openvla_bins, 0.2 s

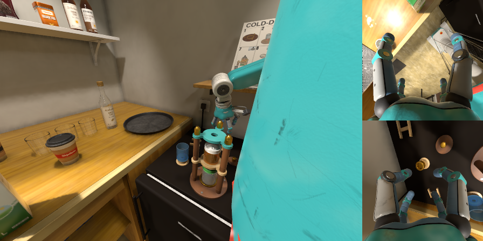R 210 24 571, 30 71 64, -95 30 11, 60, tips 0 -37 123, 37 0 124, 0 37 124, -36 0 124. L -395 1 38, 0 91 42, 53 -36 77, 126, tips 0 73 123, 73 0 123, 0 -73 123, -73 0 123. Base. Head -58 25. Camera 443, 0 -91 -42

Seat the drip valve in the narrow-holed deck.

142 144 155 140 142 131 122 128 128 128 128 128 128 128 128 128 128 128 128 128 128 128 128 128 128 255 128 128 128 128 128 128 128 128 128 128 128 128 128 128 128 128 128
